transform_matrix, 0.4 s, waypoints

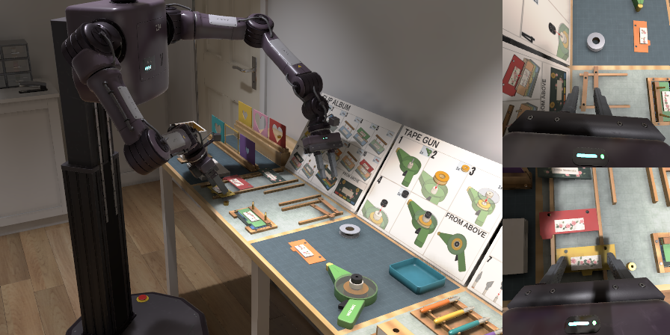R 281 124 23, 42 29 -86, 70 -70 10, 78. L 639 129 112, 32 -39 -86, -77 -64 0, 28. Camera 899 -1435 771, -29 88 -38, 95 31 0
right matrix: 0.574 0.703 0.419 0.281 0.647 -0.704 0.294 0.124 0.502 0.102 -0.859 0.023; gripper: 0.078
left matrix: 0.554 -0.768 0.321 0.639 -0.664 -0.640 -0.387 0.129 0.503 0.001 -0.864 0.112; gripper: 0.028

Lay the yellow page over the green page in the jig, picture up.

right matrix: 0.575 0.704 0.417 0.281 0.646 -0.703 0.296 0.123 0.502 0.100 -0.859 0.022; gripper: 0.057
left matrix: 0.554 -0.768 0.321 0.639 -0.664 -0.640 -0.386 0.129 0.502 0.000 -0.865 0.112
